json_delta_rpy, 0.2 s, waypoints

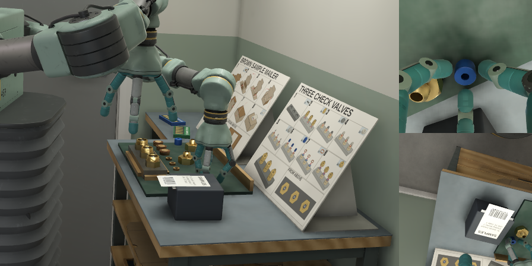R 403 -136 256, 0 0 -100, 0 100 0, 142, tips 0 -82 147, 71 41 147, -71 41 147. L 575 171 36, 0 0 -100, 97 25 0, 32, tips 0 24 146, 21 -12 146, -21 -12 147. Base. Camera 502 -1451 572, 2 97 -25, 100 0 7

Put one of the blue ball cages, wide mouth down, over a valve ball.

{"right": {"position": {"x": 0.0, "y": -0.1, "z": 0.0}, "rotation": {"roll": 0.0, "pitch": -0.1, "yaw": 0.0}}, "left": {"position": {"x": 0.5, "y": 0.3, "z": -5.8}, "rotation": {"roll": 0.0, "pitch": -0.1, "yaw": 0.0}, "grip": 0.23, "thumb": {"thumb_x": 0.0, "thumb_y": 0.1, "thumb_z": 0.0}, "index": {"index_x": -0.2, "index_y": 0.6, "index_z": 0.7}, "middle": {"middle_x": -0.4, "middle_y": 0.5, "middle_z": 0.0}}, "base": {"forward": -0.2, "left": -0.1, "turn_left": 0.0}}
